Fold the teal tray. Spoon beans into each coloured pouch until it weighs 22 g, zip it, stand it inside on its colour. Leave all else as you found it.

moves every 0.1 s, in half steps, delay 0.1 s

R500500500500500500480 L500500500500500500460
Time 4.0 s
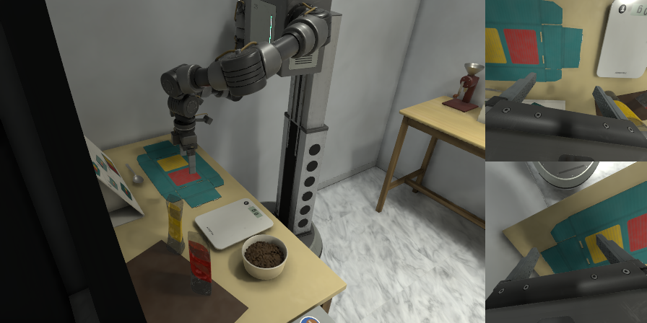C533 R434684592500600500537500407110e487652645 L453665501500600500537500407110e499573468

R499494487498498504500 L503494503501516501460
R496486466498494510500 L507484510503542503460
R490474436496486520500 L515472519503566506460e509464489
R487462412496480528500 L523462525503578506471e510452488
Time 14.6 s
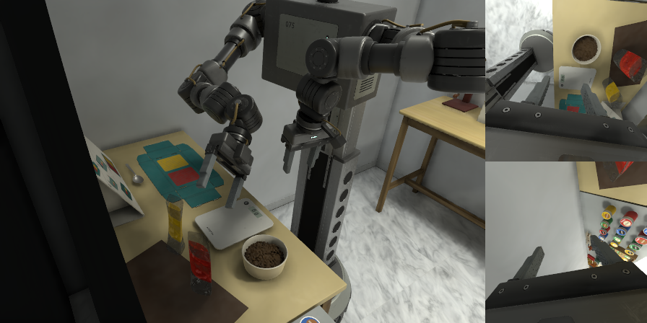C533 R480618399470551419558577527090e465603508 L531624437494599515408500462060e586540390

B500500417
B500500419
B500500422
B500500426
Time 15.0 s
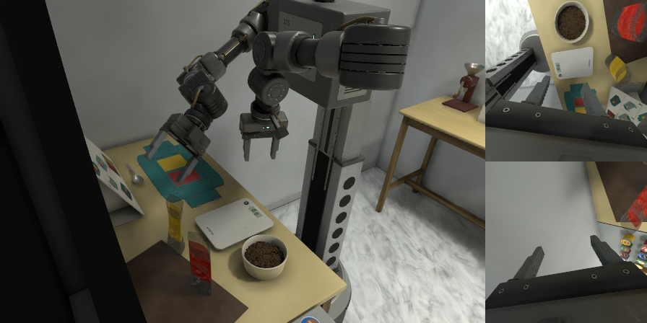C533 R449618424452551428563577512090e459603534 L508624449498599516401500485060e549540390

B500500431
L503500500 B500500435
B500500438
R501500499 L501500499 B500500444
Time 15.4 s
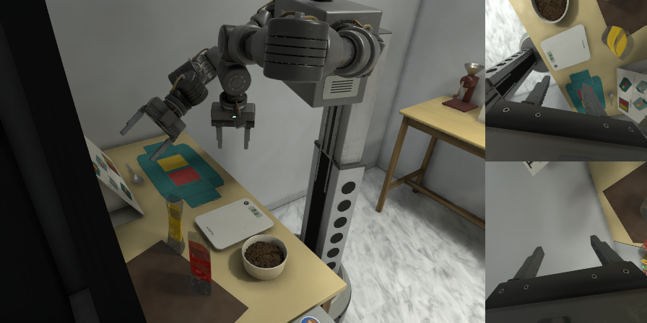C533 R428618450439551439564577500090e460603556 L491624463501599516400500504060e519540398

B500500449
B500500455
B500500461
R501498499 B500500466
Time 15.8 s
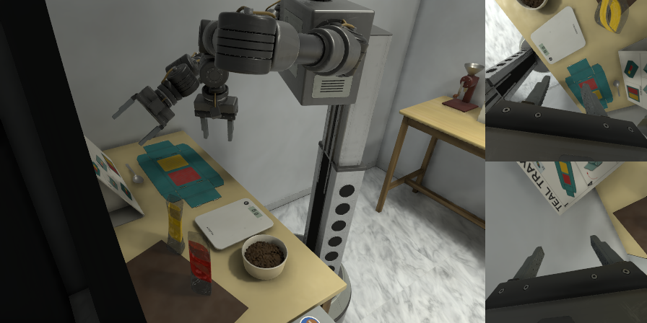C533 R416618471431551448563577491090e464603572 L481624475503599516402500519060e498540406

L501498499 B500500473
R501500499 B500500479
R501500499 L501500499 B500500485
R502500496 L503500497500498500500 B500500491
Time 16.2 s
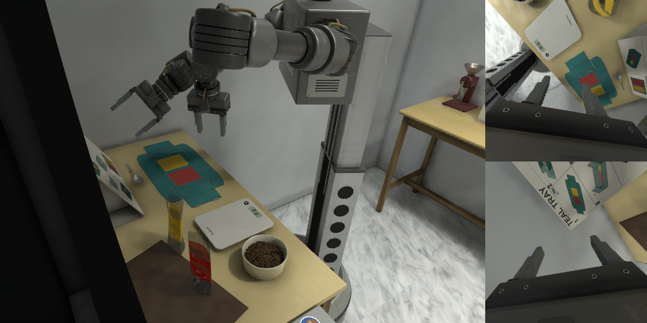C533 R412618482427551453562577486090e466603581 L476624482504599516403500526060e487540413

hold
hold
L500500500
hold
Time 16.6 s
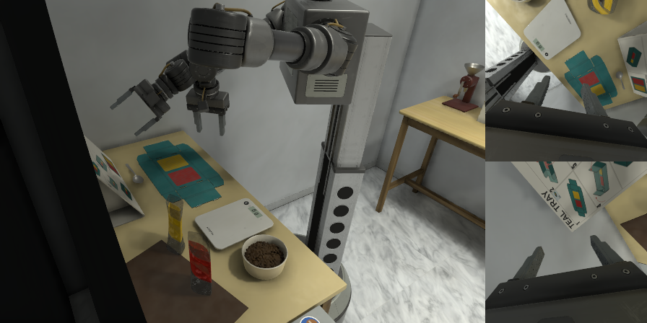C533 R411618483427551454562577485090e467603582 L476624482504599516403500526060e485540414

hold
hold
R500504500 L500504500
R500512500e500512500 L500510500e500512500
R500522500e500524500 L500522500e500522500
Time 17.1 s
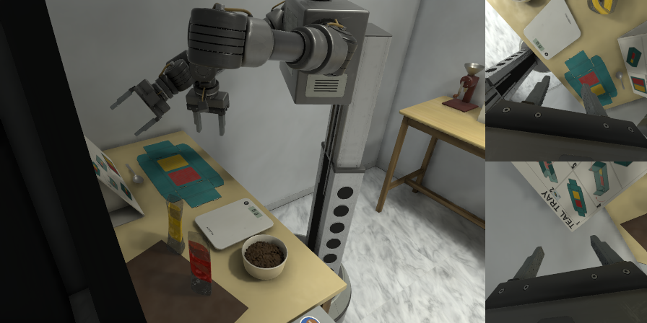C533 R411618483427551454562577485090e467603582 L475624482504599516403500526060e485540414

R500532500e500536500 L500532500e500532500
R500538500e500540500 L500540500e500540500
R500550500e500544503 L500550500e500548500
R501556501e500548503 L501556501e497554500
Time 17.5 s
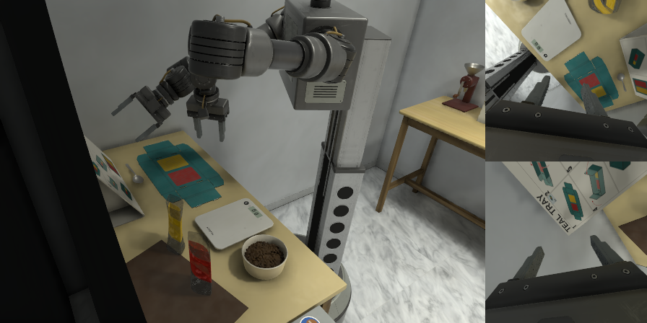C533 R411624483427551454562577485090e467609582 L475630482504599516403500526060e485546414

R500552500e500546503 L500552500e499552501
R500548500e500546500 L500548500e500548500
R500544500e500546500 L500544500e501544499
R501544501e500546500 L501544501e500546500
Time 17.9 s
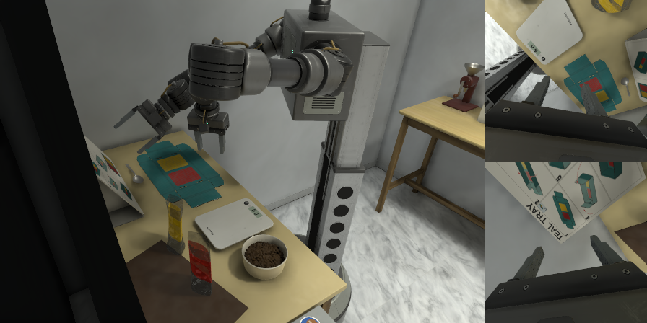C533 R411634483427551454562577485090e467618582 L475641482504599516403500526060e485556414

R501546501e500546500 L501546501e500546500
R500548500e500548500 L500548500e500548500
R500548500e500548500 L500548500e500548500
R500544500e500546500 L500544500e501546499
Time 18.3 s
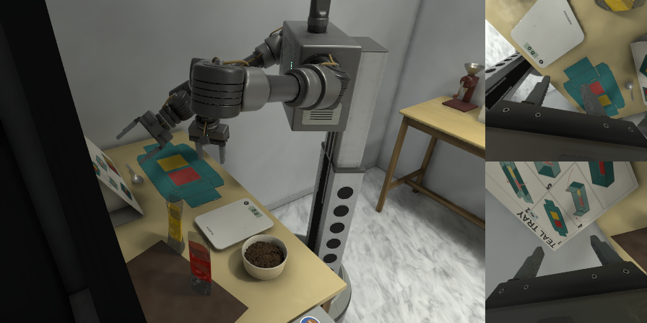C533 R411644483427551454562577485090e467627582 L476650482504599516403500526060e485566414

R501546501e500548500 L500546500e500546500
R500546500e500548500 L500548500e500548500
R500550500e500548500 L500550500e500548500
R500548500e500548500 L500548500e500548500
